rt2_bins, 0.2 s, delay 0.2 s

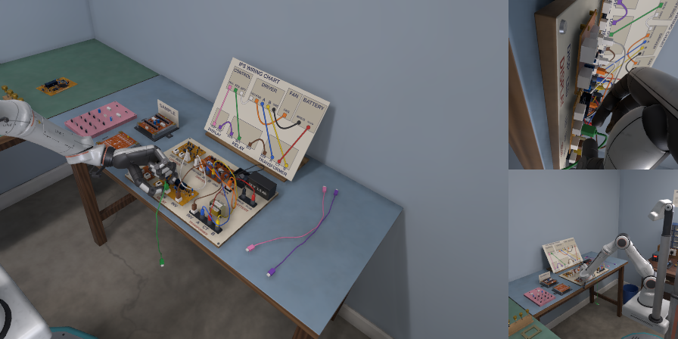R 658 2 869, 7 -91 -42, 99 2 12, 9, tips 25 45 155, 25 89 157, 9 62 104, -14 57 93, -31 55 85. Base. Camera 135 -671 1719, 62 42 -66, 63 -77 11

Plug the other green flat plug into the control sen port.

0 128 137 142 129 126 128 241 128 128 128 128 128 128 128 128 128 128 128 128 128 128 128 128 128 128
